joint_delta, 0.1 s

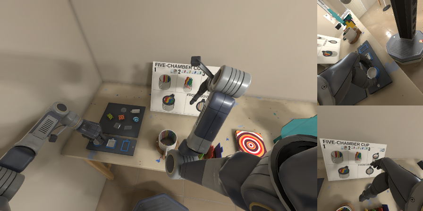R joints -25 36 41 126 -26 -107 20, 456 -281 1096, 27 25 -93, 64 -77 -2, 96, tips 15 -12 123, 21 106 124, 4 106 125, -13 107 122, -28 104 102. L joints 36 56 -77 45 93 -87 -112, 493 212 832, 0 0 -100, 43 90 0, 33, tips 14 -21 124, 24 -69 125, 6 -70 125, -10 -42 56, -22 -42 51. Torso joints 661. Base. Camera 108 -18 1517, 61 -16 -78, -25 -97 0

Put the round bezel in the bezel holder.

L500500500500500500500501t500501500i500498500m500498500r500500500l501501501 B500500500
